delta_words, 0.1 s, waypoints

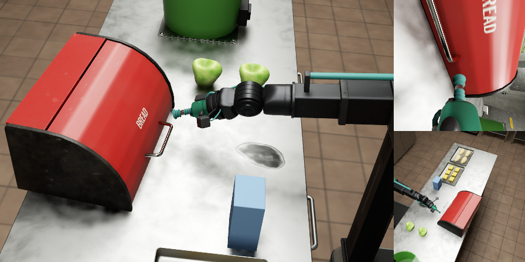R -5 855 1052, -88 44 19, -43 -90 9, 40. Camera 911, 4 65 76, 100 -6 0

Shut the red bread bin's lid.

R right 37 up 93 near 9 tipaway 0
